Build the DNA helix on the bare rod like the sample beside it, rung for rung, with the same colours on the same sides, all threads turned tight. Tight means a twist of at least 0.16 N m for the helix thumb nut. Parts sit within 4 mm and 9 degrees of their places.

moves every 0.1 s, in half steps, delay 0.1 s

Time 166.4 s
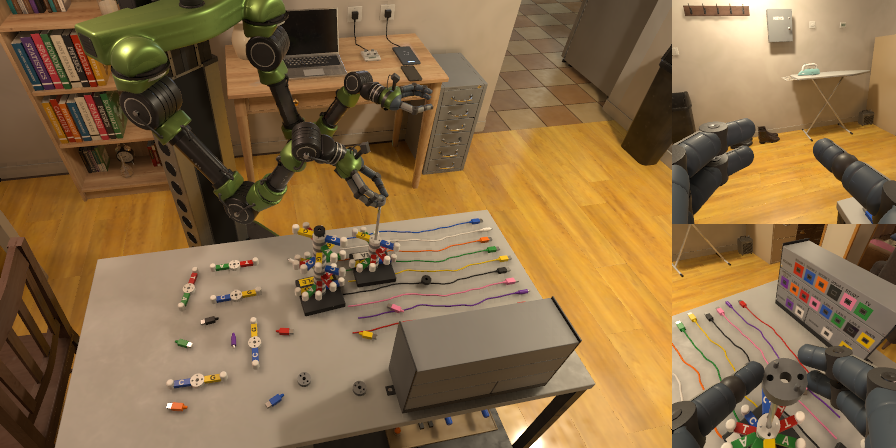C546 R533695462571550450454478414027t500477646i512519645m488523647e436732494 L577686568600502495495514401043t500531645i512470646m488470646e471751597

R498510499
R497510501
R497508501
R497508501
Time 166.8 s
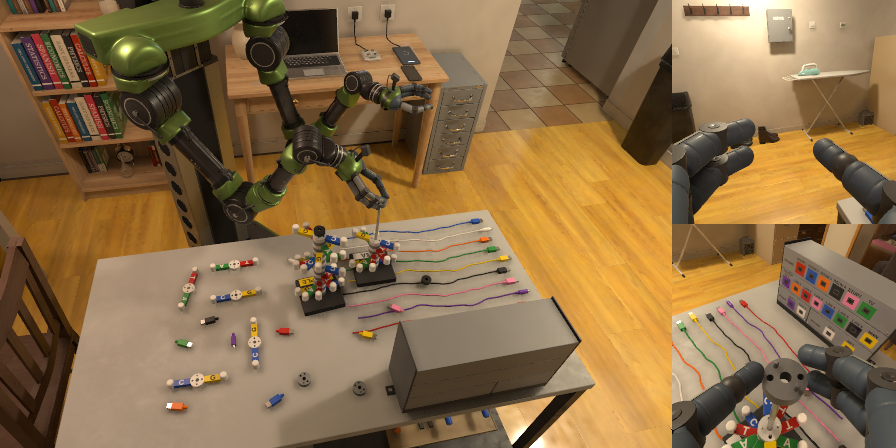C546 R533697462571550450454478414027t500477646i512519645m488523647e435733494 L577686568600502495495514401043t500531645i512470646m488470646e471751597

R497508501
R497506501
hold
hold
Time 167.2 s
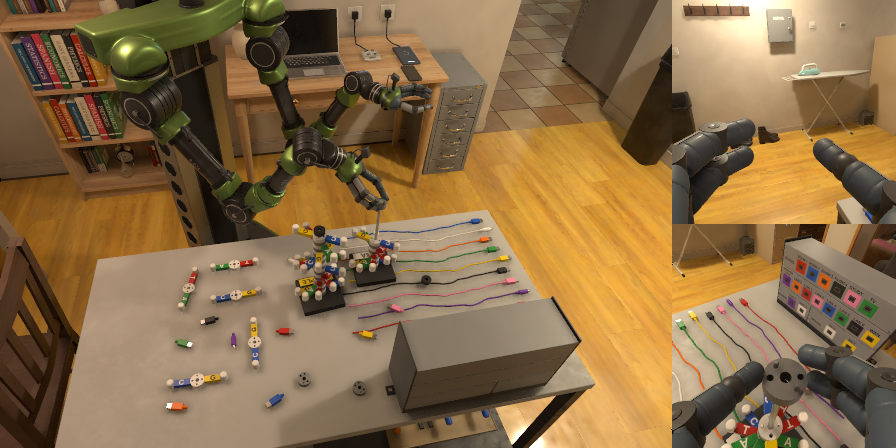C546 R533698462571550450454478414027t500477646i512519645m488523647e434733494 L577686568600502495495514401043t500531645i512470646m488470646e471751597

hold
R496522500
R497548498
R497580498
R498598499
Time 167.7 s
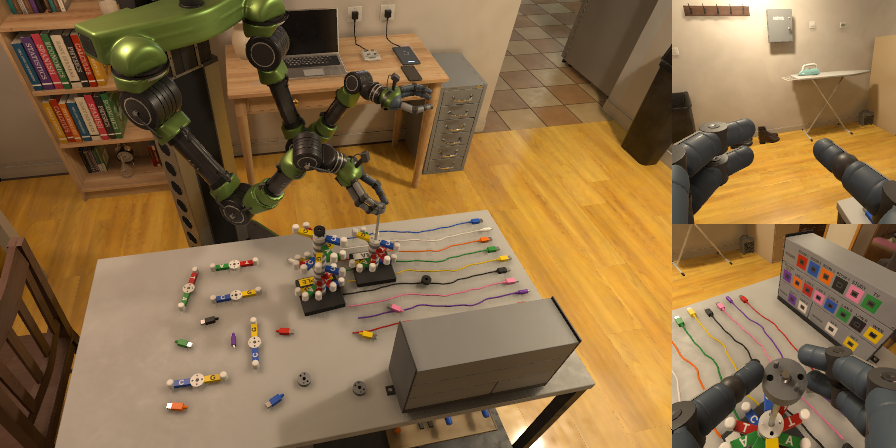C546 R533705462571550450454478414027t500477646i512519645m488523647e430736496 L577686568600502495495514401043t500531645i512470646m488470646e471751597

R497610501
R497608501
R497590501
R497564501
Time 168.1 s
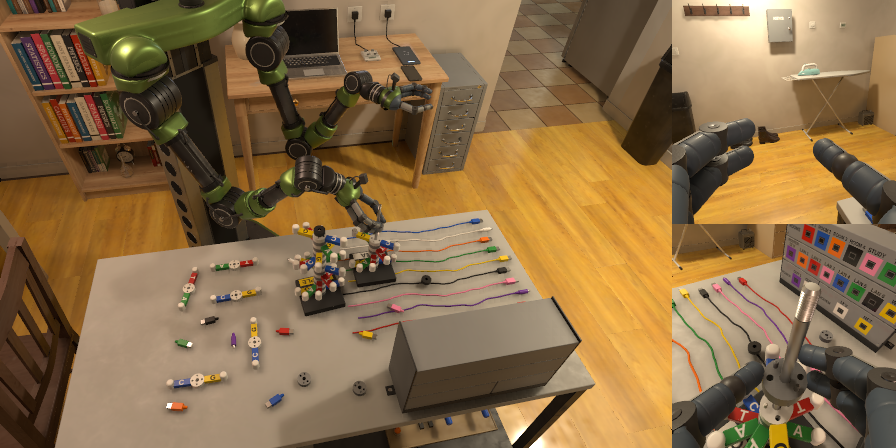C546 R533723462571550450454478414027t500477646i512519645m488523647e420743499 L577686568600502495495514401043t500531645i512470646m488470646e471751597

R497540501
R497526501
R498518499
R498516499
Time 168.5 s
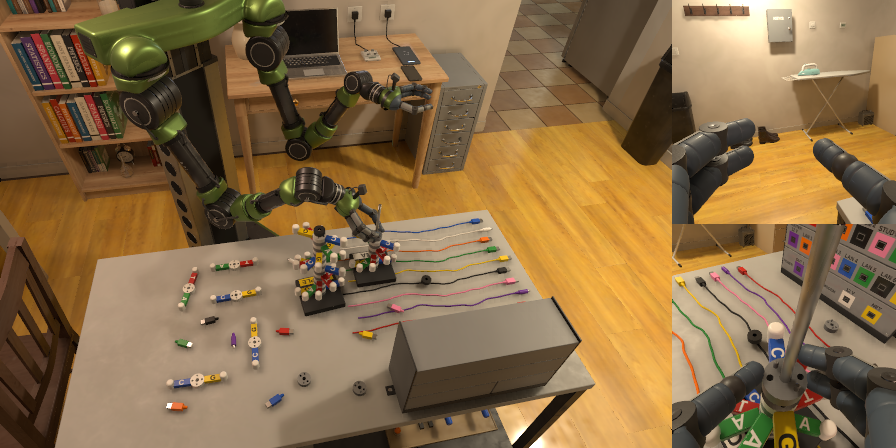C546 R533730462571550450454478414027t500477646i512519645m488523647e417745501 L577686568600502495495514401043t500531645i512470646m488470646e471751597

R497512498
hold
hold
R497500501
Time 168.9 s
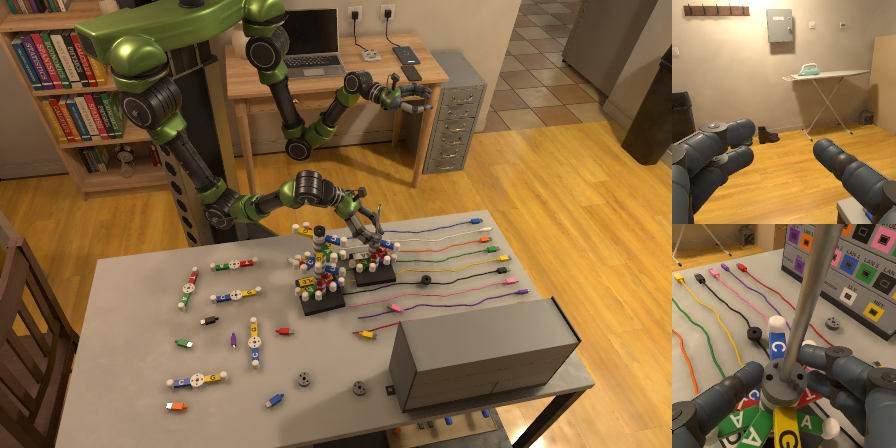C546 R533731462571550450454478414027t500477646i512519645m488523647e417745501 L577686568600502495495514401043t500531645i512470646m488470646e471751597

hold
Rm500497499
R498496499t500501500m500499500
Rt500499500i500501500m500501500
Rt500498500i500502500m500502500
R497496501t500496500i500504500m500503500
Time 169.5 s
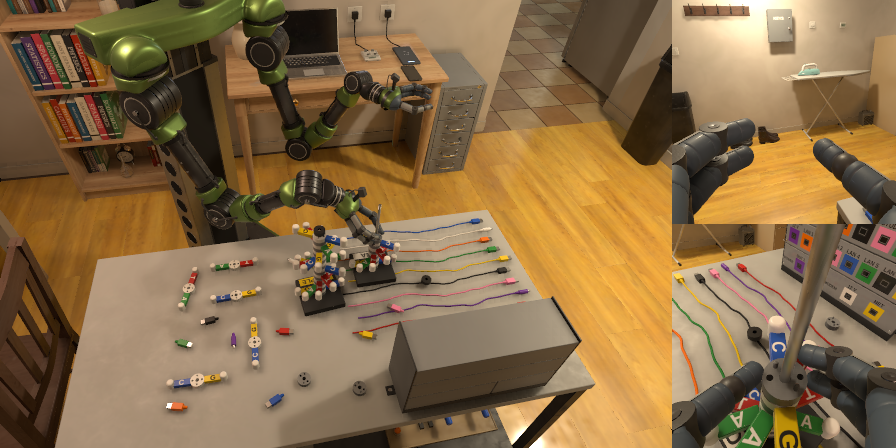C546 R533731462571550450454478414029t500475646i512519645m488524647e417745501 L577686568600502495495514401043t500531645i512470646m488470646e471751597

Rt500495500i500505500m500505500
R497496501i500507501
hold
Ri500504501
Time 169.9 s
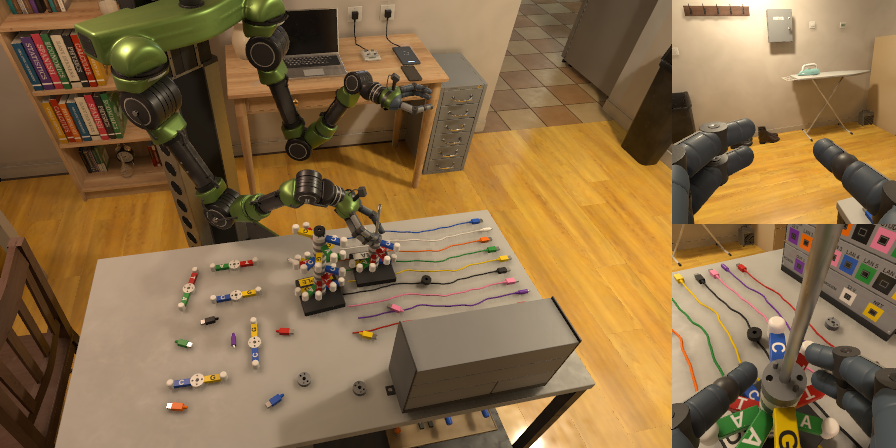C546 R533731462571550450454478414039t500471646i512526646m488528647e417745501 L577686568600502495495514401043t500531645i512470646m488470646e471751597

hold
R497496501t500498499i500503500m500501499
R493478503t500498500
R485456509m500501500
R462444524
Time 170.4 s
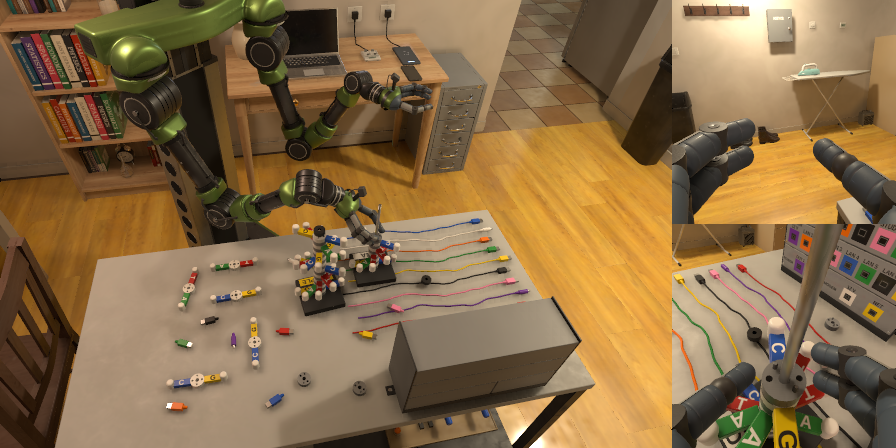C546 R533729462571550450454478414043t500469645i512529646m488529646e418745500 L577686568600502495495514401043t500531645i512470646m488470646e471751597

R437446541500504500500
R408456551499522502500
R386466552500544500500
R370484540500562500500
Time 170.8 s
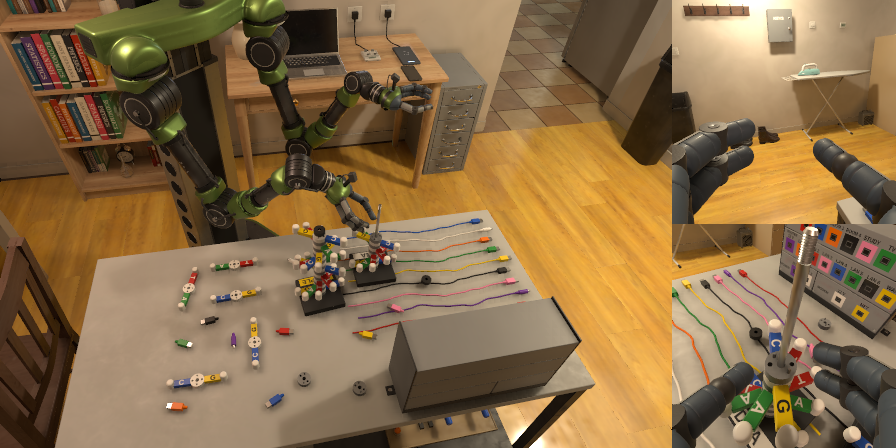C546 R522720469567550445449478417044t500468646i512530646m488530647e413747505 L577686568600502495495514401043t500531645i512470646m488470646e471751597

R361502525500570500500
R358518507500572500500
R359530493500572500500
R362538481500570500500
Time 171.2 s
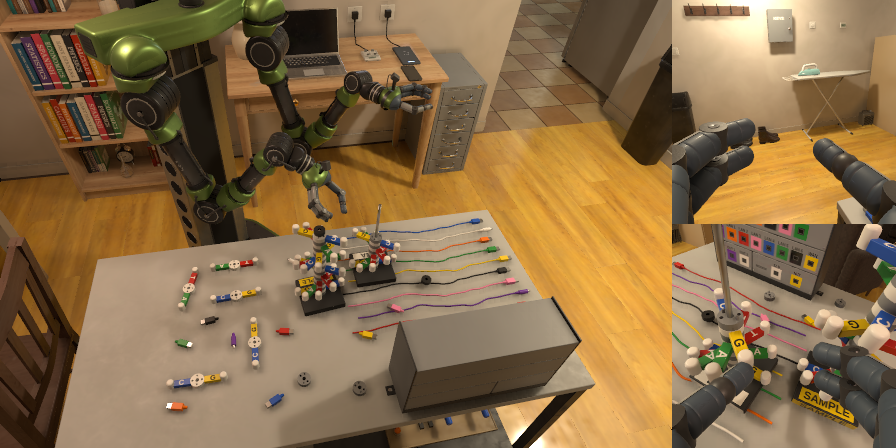C546 R497721473541550423420478444044t500468646i512530646m488530647e400752513 L577686568600502495495514401043t500531645i512470646m488470646e471751597

R362542472500566500500
R365546464498564499500
R366546458498562499500
R368548455499560502500
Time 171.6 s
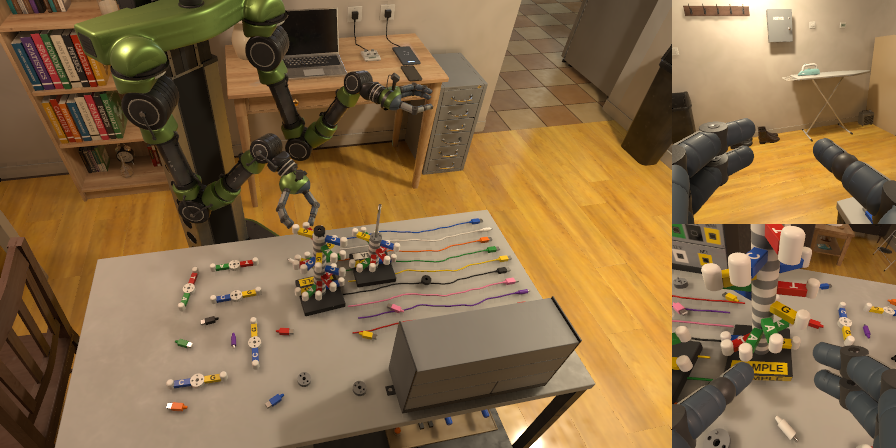C546 R473728467509550414405479478044t500468646i512530646m488530647e385754515 L577686568600502495495514401043t500531645i512470646m488470646e471751597

R369546450499556502500
R368546447499554502500
R367542445500552500500
R367540445500550500500
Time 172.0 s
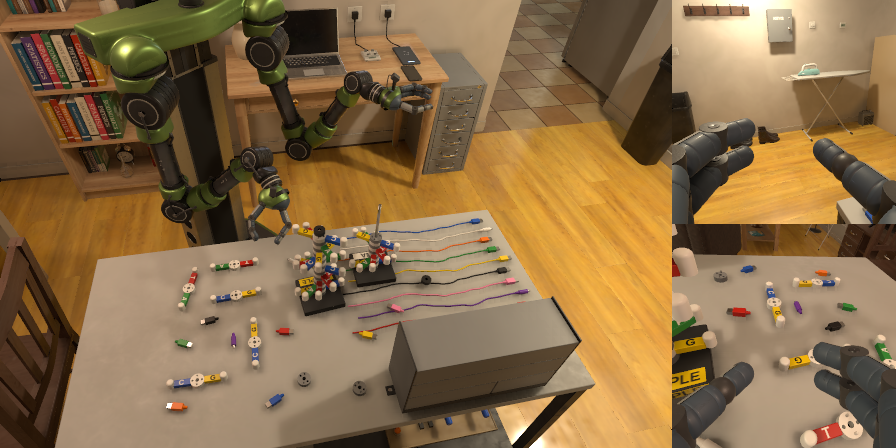C546 R450736459480550416403479511044t500468646i512530646m488530647e372754516 L577686568600502495495514401043t500531645i512470646m488470646e471751597

R367536445500550500500
R366536446499548502500
R365534448499546502500
R366536451499544502500
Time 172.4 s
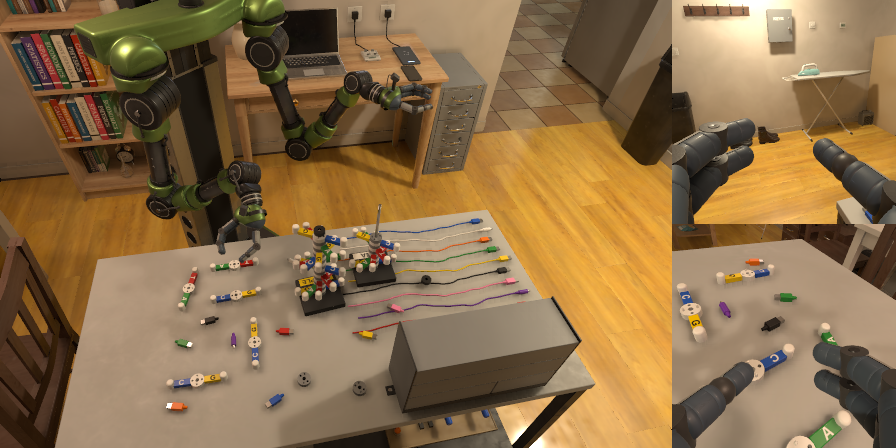C546 R427743449456550425410479538044t500468646i512530646m488530647e362752521 L577686568600502495495514401043t500531645i512470646m488470646e471751597

R370536456500544500500
R390542465500542500500
R417546475500536500500
R453536485499524502500
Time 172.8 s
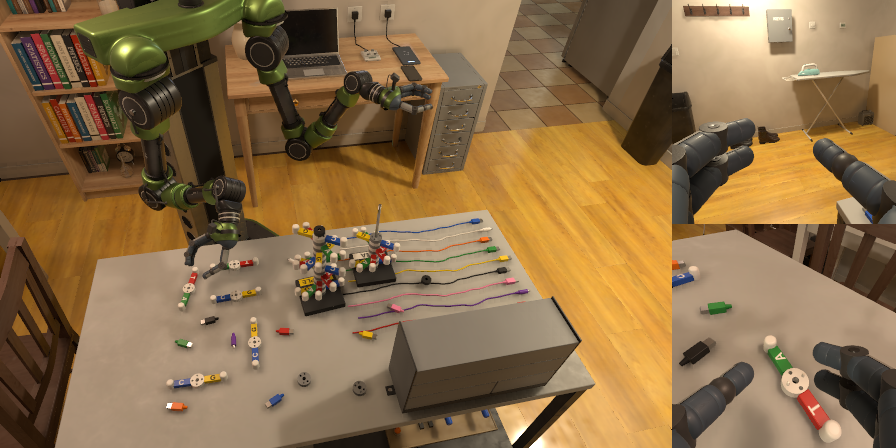C546 R405750442439550439423479560044t500468646i512530646m488530647e357751528 L577686568600502495495514401043t500531645i512470646m488470646e471751597

hold
R494504499
hold
hold
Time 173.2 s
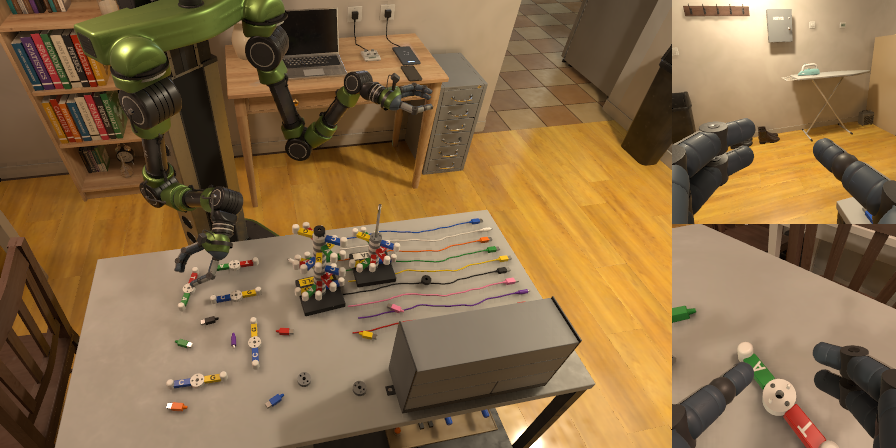C546 R401753441434550444428478566044t500468646i512530646m488530647e358751529 L577686568600502495495514401043t500531645i512470646m488470646e471751597

R492524498
R489550495
R486564496
R492558498
R496544500
